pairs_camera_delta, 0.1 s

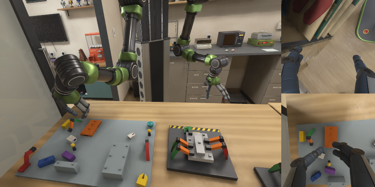R -259 84 582, 8 68 73, 99 2 -13, 21, tips 0 -20 145, 12 19 147, -12 19 147. L 512 24 933, 26 96 11, -37 0 93, 126, tips 0 75 145, 12 -74 147, -12 -74 147. Base. Camera 1312, -8 -87 -48

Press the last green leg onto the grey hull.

R: position x=-66 y=+10 z=+30 rotation rx=+7.3 ry=+12.1 rz=+2.9 thumb thumb_x=+0 thumb_y=-1 thumb_z=+0 index index_x=+0 index_y=+0 index_z=+0 middle middle_x=+0 middle_y=+0 middle_z=+0 | L: position x=+0 y=+0 z=+0 | base forward=+0 left=+0 turn_left=+0.0
